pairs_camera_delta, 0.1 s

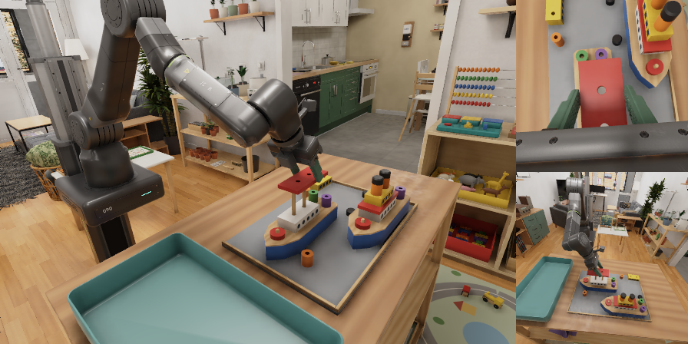R 119 3 709, 41 60 69, 74 23 -63, 57. Base. Camera 1271, -6 -91 -41

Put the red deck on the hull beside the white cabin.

position x=-8 y=-1 z=+19 rotation rx=+0.6 ry=-0.9 rz=-0.2 grip=-10 | base forward=+0 left=+0 turn_left=+0.0
